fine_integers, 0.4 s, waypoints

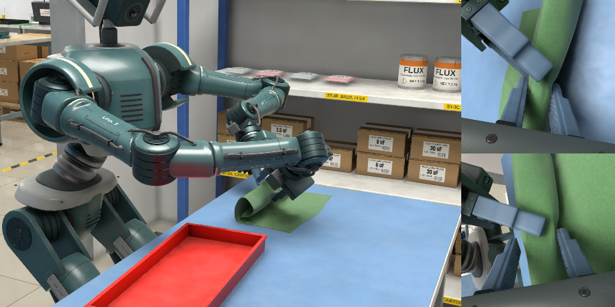R 455 -9 49, -59 53 -61, 71 -1 -70, 45. L 449 15 42, 60 -51 -62, -71 3 -70, 24. Base. Camera 944 -1285 490, -40 88 -26, 91 42 2
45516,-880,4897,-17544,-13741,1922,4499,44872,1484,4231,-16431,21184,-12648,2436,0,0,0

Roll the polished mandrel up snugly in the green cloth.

45491,-880,4855,-17550,-13693,1932,6373,44899,1459,4412,-16429,21148,-12676,1455,-3,20,-1
